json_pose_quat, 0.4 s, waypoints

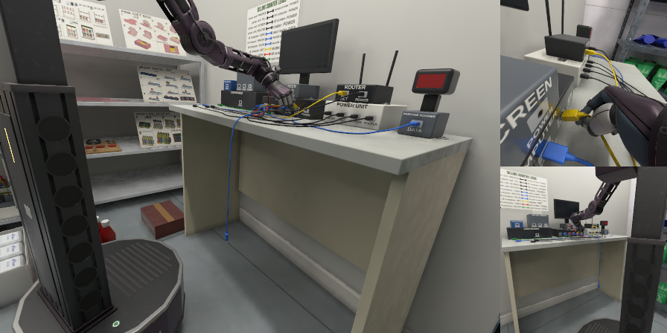R 555 -403 888, 46 -25 -85, -47 -88 0, 0, tips 9 45 99, 17 36 100, 6 37 57, -8 33 52, -18 33 47. Base. Camera -300 -776 939, 80 51 -31, 55 -83 6
{"arm": {"position": [0.555, -0.403, 0.888], "rotation": [0.067, 0.934, -0.233, 0.264], "gripper": 0.000, "thumb": [0.009, 0.045, 0.099], "index": [0.017, 0.036, 0.100], "middle": [0.006, 0.037, 0.057], "ring": [-0.008, 0.033, 0.052], "little": [-0.018, 0.033, 0.047]}, "base": [0.000, 0.000, 0.000]}

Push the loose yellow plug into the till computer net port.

{"arm": {"position": [0.567, -0.405, 0.889], "rotation": [0.067, 0.934, -0.230, 0.266], "gripper": 0.003, "thumb": [0.013, 0.030, 0.104], "index": [0.011, 0.056, 0.107], "middle": [0.004, 0.036, 0.065], "ring": [-0.008, 0.034, 0.054], "little": [-0.018, 0.033, 0.049]}}
